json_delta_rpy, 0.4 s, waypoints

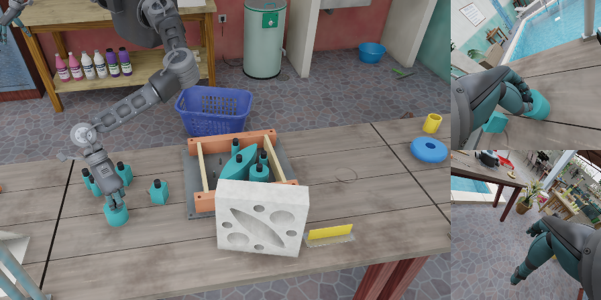R 389 -514 1063, 0 0 -100, 100 0 0, 96, tips 15 -12 123, 21 106 124, 4 106 125, -13 107 122. L 554 602 924, 0 1 -100, -7 -100 -1, 14, tips 15 -32 124, 24 -60 125, 5 -61 125, -10 -41 60. Base. Camera 762 1329 1721, -51 -55 -66, -72 70 -2

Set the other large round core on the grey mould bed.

{"right": {"position": {"x": 0.1, "y": 0.1, "z": 0.0}, "thumb": {"thumb_x": 0.0, "thumb_y": 0.1, "thumb_z": 0.0}}, "left": {"position": {"x": -12.5, "y": 2.5, "z": 34.0}, "rotation": {"roll": -0.3, "pitch": -0.2, "yaw": 1.4}, "grip": 0.00, "thumb": {"thumb_x": 2.1, "thumb_y": -18.0, "thumb_z": -6.5}, "index": {"index_x": -2.0, "index_y": 10.4, "index_z": -4.0}, "middle": {"middle_x": 0.0, "middle_y": 7.9, "middle_z": -3.9}, "ring": {"ring_x": 0.0, "ring_y": -1.8, "ring_z": -3.3}}}
